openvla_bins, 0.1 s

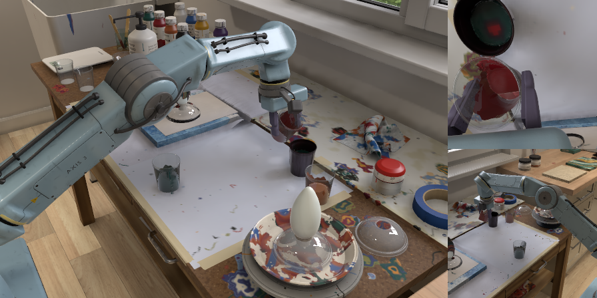R 122 -45 1015, 10 89 44, -84 32 -45, 53. Base. Camera 604, -2 -84 -54

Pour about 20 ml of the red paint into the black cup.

129 129 128 128 128 128 175 128 128 128
